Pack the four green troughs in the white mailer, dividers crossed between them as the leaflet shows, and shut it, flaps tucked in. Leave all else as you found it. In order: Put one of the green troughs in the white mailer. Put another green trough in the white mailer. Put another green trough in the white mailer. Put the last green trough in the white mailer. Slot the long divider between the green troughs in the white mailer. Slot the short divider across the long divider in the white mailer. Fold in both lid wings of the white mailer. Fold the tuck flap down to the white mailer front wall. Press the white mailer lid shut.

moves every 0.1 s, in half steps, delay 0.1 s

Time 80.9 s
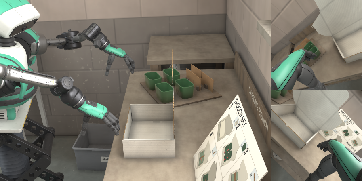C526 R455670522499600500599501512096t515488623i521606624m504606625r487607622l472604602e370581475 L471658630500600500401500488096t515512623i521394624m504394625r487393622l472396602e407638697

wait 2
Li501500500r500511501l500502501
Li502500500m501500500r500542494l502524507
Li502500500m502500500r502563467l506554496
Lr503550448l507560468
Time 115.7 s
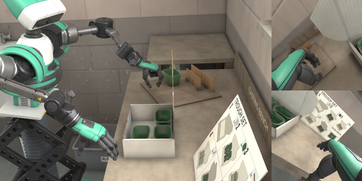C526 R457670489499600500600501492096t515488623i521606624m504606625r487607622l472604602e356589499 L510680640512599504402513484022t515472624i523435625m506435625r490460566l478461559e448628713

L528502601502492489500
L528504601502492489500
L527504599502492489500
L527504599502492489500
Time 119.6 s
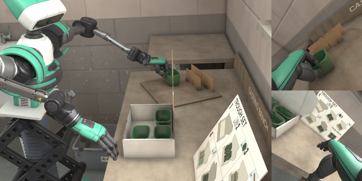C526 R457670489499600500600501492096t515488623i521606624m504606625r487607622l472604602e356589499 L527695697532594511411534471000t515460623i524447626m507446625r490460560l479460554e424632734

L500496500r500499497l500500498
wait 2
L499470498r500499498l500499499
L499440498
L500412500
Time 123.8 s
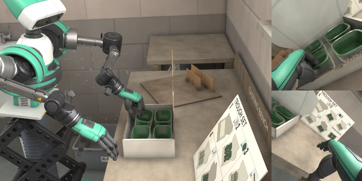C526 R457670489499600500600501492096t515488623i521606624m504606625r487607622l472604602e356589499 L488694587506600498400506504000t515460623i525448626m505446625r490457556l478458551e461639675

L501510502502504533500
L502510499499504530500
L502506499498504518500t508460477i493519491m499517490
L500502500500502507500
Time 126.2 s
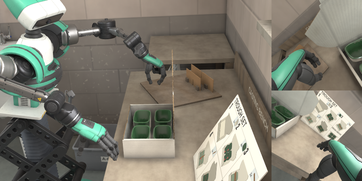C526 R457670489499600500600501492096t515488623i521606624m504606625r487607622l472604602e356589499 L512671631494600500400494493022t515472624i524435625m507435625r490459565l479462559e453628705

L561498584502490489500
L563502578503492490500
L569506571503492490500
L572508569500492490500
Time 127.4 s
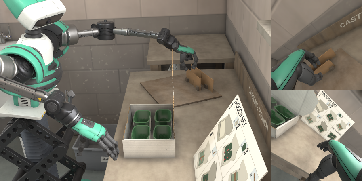C526 R457670489499600500600501492096t515488623i521606624m504606625r487607622l472604602e356589499 L559676678514599505404515475022t515472624i524434625m507435625r490460566l478462559e451631708

L574514562502492489500
L571512557502492489500
L545506534
hold
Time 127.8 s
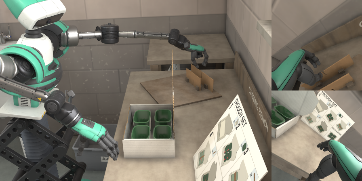C526 R457670489499600500600501492096t515488623i521606624m504606625r487607622l472604602e356589499 L574679691520598507407521469022t515472624i524434625m507435625r490460566l478462559e457632696

L502500499
hold
L500504500
L503530500
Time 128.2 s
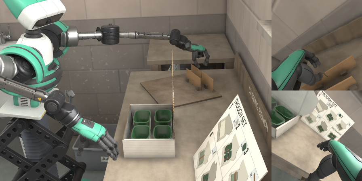C526 R457670489499600500600501492096t515488623i521606624m504606625r487607622l472604602e356589499 L575679691521598507407522469022t515472624i524434625m507435625r490460566l478462559e458632694

L504556502t500497500i500502500m500503500
L501552502t500495500i500505500m500505500
L500532500m500505500
L498514501t500496500i500505500m500505500
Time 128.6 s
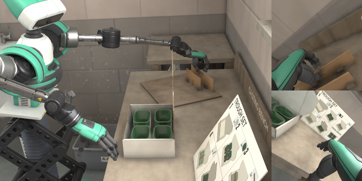C526 R457670489499600500600501492096t515488623i521606624m504606625r487607622l472604602e356589499 L576689692521598507407522469015t515468624i524438625m507439625r490460566l478462559e459636690

Lt500496500i500505500m500505500
L500498500t500496500i500505500m500505500
Lt500496500i500505500m500505500
Lt500496500i500505500m500505500
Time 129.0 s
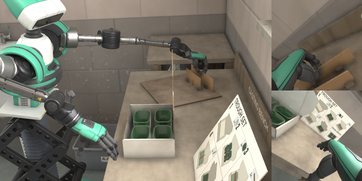C526 R457670489499600500600501492096t515488623i521606624m504606625r487607622l472604602e356589499 L575690692521598507407522469005t515464624i524444625m507445625r490460566l478462559e459637690

Lt500496500i500505500m500504500
Lt500493498i499503499m499504498
Lt503477490i497510495m498511493r500500498l501499498
Lt505464480i495516491m498517489r500500497
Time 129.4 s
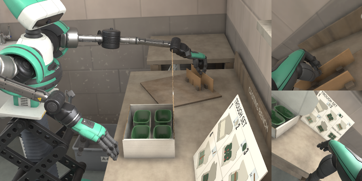C526 R457670489499600500600501492096t515488623i521606624m504606625r487607622l472604602e356589499 L575690692521598507407522469000t515462625i524447626m506447626r490460566l478462559e459637690

Lt506461476i495519490m499519487r500500497l501499497
L500494500t506462477m499520487r500500497
L500472500r500500497l500500498
L501446502i494520490r500500497l500500498
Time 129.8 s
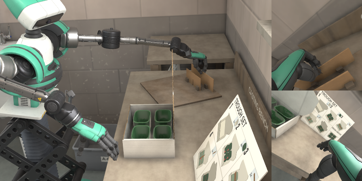C526 R457670489499600500600501492096t515488623i521606624m504606625r487607622l472604602e356589499 L575689692521598507407522469000t515459623i524448625m506448625r490460562l479460556e459637690

L498418501r500500497l500499498
L493404497
L470420482500502500500t505463478m498520488r500499497l500499498e481464556
L442448468501504502500
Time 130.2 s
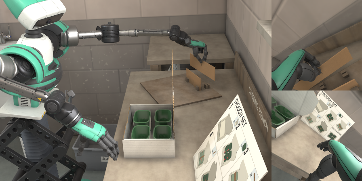C526 R457670489499600500600501492096t515488623i521606624m504606625r487607622l472604602e356589499 L574671691522597507408523469000t515459623i523447625m506448625r490460559l479459553e458631695

L418472461500506503500
L406482452498508504500r500499499l500499499
L401490448499508506500
L400490447499508506500
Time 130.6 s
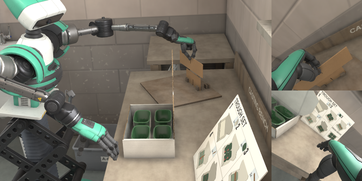C526 R457670489499600500600501492096t515488623i521606624m504606625r487607622l472604602e356589499 L557665682521598506406522474000t515459623i523447625m506448625r490459557l478459552e449628711

L400490447498510504500r500499499e461490545
L401488445499510506500
L400490447499508506500
L401488445499508506500
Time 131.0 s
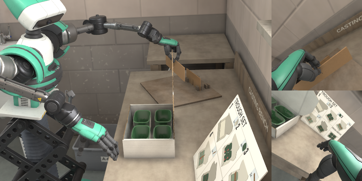C526 R457670489499600500600501492096t515488623i521606624m504606625r487607622l472604602e356589499 L535663670520598505404520480000t515459623i523447625m506448625r490458556l478458551e441626721

L409492442499508506500
L417494436499508506500
L433496428499510506500e512492489
L447500420499510506500e529492472
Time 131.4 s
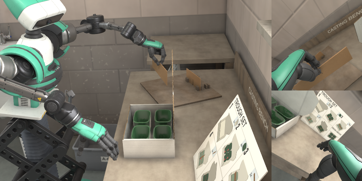C526 R457670489499600500600501492096t515488623i521606624m504606625r487607622l472604602e356589499 L516661657518598503403518485000t515459623i523447625m506448625r490458556l478458551e437626725

L463504408500508503500e544498456
L476512402500508503500e552504443
L488510398500508503500e555502433
L491512395499508506500e554504424
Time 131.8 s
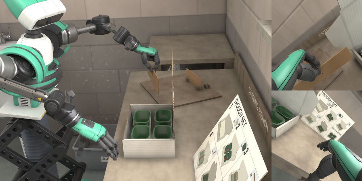C526 R457670489499600500600501492096t515488623i521606624m504606625r487607622l472604602e356589499 L509662637516599502402516492000t515459623i523447625m506448625r490458556l478458551e446626716

L491512395498508504500e549506420
L493510394498508501500t504464478e544504417
L491512395500508503500e538504413
L491510395500508503500e531504413
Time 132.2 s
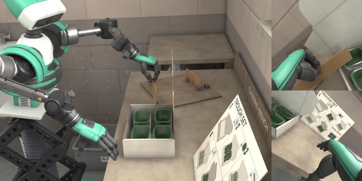C526 R457670489499600500600501492096t515488623i521606624m504606625r487607622l472604602e356589499 L507665614514599501401514497000t515459623i523447625m506448625r490458556l478458551e456626699

L491512395498508501500e524504411
L491512395498508501500e519504410
L494510396498508501500e512504407
L494510396498508501500e506504409
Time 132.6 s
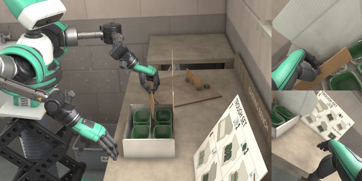C526 R457670489499600500600501492096t515488623i521606624m504606625r487607622l472604602e356589499 L505667591511599500401511503000t515459623i523447625m506448625r490458556l478458551e462627679

L491512395498508501500e499504407
L493510404500508500500e494504413
L496504439
hold
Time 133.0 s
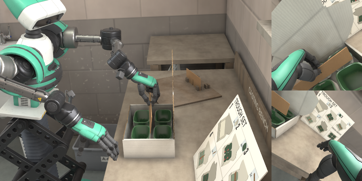C526 R457670489499600500600501492096t515488623i521606624m504606625r487607622l472604602e356589499 L504670570510600500401510509000t515459623i523447625m506448625r490458556l478458551e462628659

hold
L501500504497500500500
L501502502498502497500
L503510498498508487500
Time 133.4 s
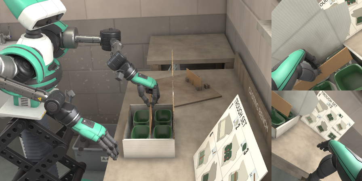C526 R457670489499600500600501492096t515488623i521606624m504606625r487607622l472604602e356589499 L504670569511599499401511509000t515459623i523447625m506448625r490458556l478458551e462628657

L502518496496514478500
L500524497497510485500
L500528500t504464479m498520487
L500532500
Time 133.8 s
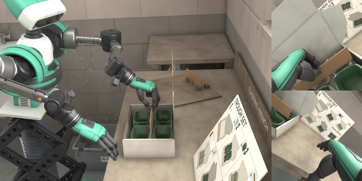C526 R457670489499600500600501492096t515488623i521606624m504606625r487607622l472604602e356589499 L505674568521598496403521515000t515459623i523447625m506448625r490458556l478458551e462630660

L500534500
L498540501e497514500
L498546501e497514500
L500546500
